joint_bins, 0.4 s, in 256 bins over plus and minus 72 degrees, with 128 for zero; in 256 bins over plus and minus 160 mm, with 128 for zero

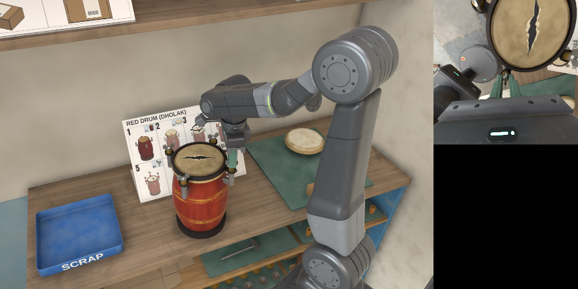R joints -4 16 99 0 65 127, 440 -41 298, 0 0 -100, 84 -55 0, 13. Torso joints 474. Base. Camera -112 510 967, 59 -52 -62, -66 -75 0

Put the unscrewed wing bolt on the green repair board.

128 128 128 128 128 43 0 128 128 128 128
